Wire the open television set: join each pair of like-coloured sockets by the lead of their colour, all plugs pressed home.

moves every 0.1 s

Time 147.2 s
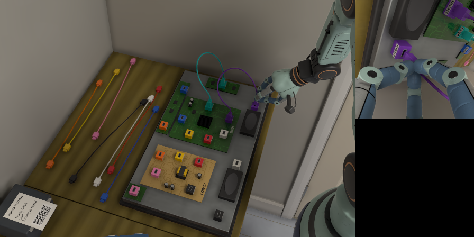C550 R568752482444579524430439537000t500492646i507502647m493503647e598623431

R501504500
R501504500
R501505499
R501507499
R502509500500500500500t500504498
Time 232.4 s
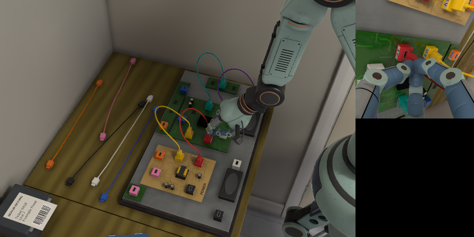C550 R528751447448584514429448548000t500493648i507501648m496504648e579613431

R500502500500500501500
R501503500
R501503500
R501504500
R501506500
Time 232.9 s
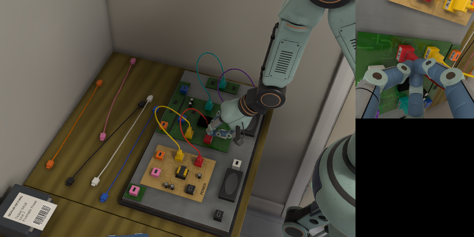C550 R528752447447583514430447548000t500494648i507502648m497504648e577614432

R502507500
R502508499
R502510499
R501512499t500515491
R500511500
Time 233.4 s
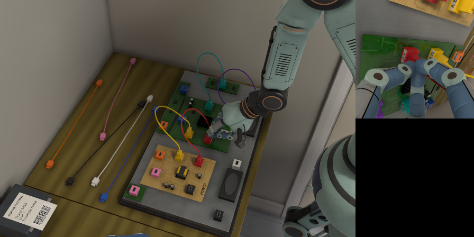C550 R529754447446583514430446548000t500495647i508504648m497506648e575616433

R501509500
hold
R500509500
hold
hold
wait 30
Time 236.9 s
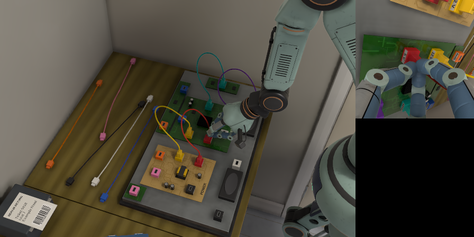C550 R530754447445583514431446548000t500496647i508505649m498508648e575616433

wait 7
R499505500
R498502501
R498500501
R498498501
R498497500
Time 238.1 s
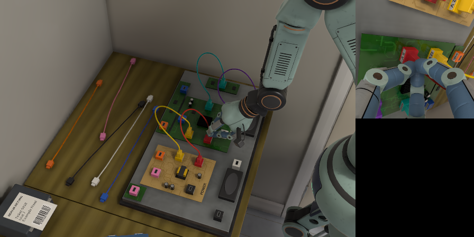C550 R529753447447583514430447548000t500495647i508502648m497505648e576615432

R498497500
hold
hold
hold
hold
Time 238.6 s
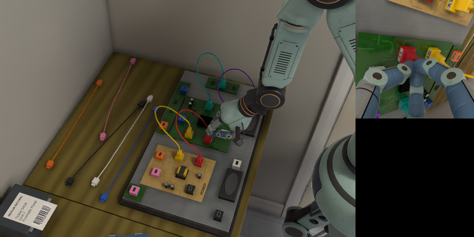C550 R528753447447584514430448548000t500494647i507502648m497505648e577614432

hold
hold
hold
hold
hold
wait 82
